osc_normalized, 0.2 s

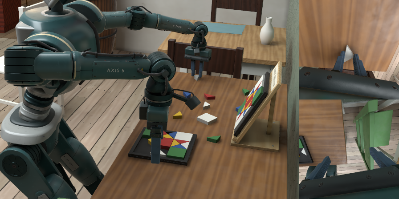R 386 -429 220, 0 0 -100, 0 -100 0, 110. L 492 591 24, 0 0 -100, -95 31 0, 24. Base. Camera 449 -1470 818, -7 91 -41, 100 9 2

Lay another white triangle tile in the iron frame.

[0.000, 0.000, 0.000, 0.000, 0.000, 0.000, -1.00, 0.001, -0.001, 0.002, 0.000, 0.000, 0.000, 0.65, 0.000, 0.000, 0.000]
